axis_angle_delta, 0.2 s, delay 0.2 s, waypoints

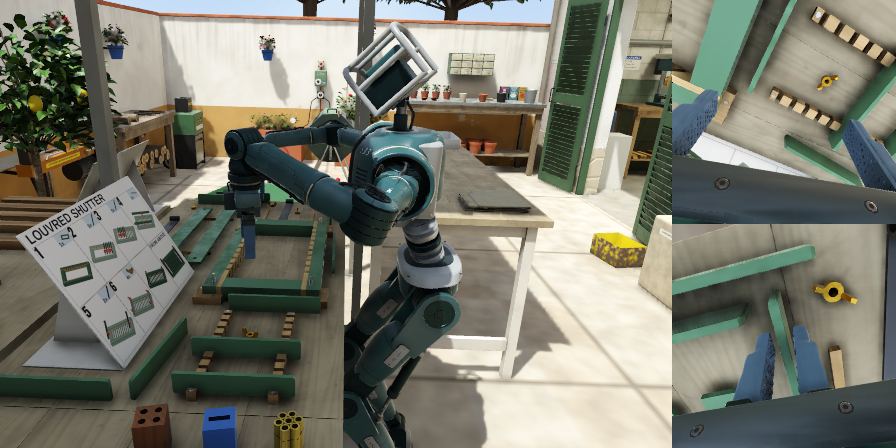R 504 -420 43, 0 -1 -100, -100 0 0, 18. L 375 382 186, 0 0 -100, -27 96 0, 110. Base. Camera 172 1317 569, 2 -94 -34, -100 -3 3

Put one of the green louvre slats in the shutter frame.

right position: 0.0 0.0 0.0; gripper: 0.0
base: -0.1 0.0 0.0
